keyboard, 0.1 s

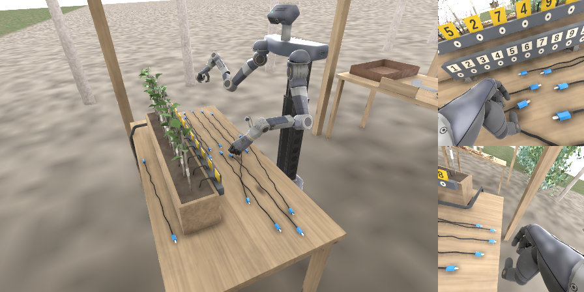R -160 631 1951, 1 95 -30, -100 -1 -5, 16, tips 17 25 107, 17 69 108, 6 43 74, -10 40 66, -21 39 60. L 65 804 1164, -19 92 33, 87 0 50, 16, tips 17 -25 107, 17 -69 107, 6 -44 74, -10 -40 66, -21 -39 60. Base. Camera 854, -3 55 84, 100 5 0

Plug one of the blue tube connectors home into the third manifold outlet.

L> a7 f11 w4
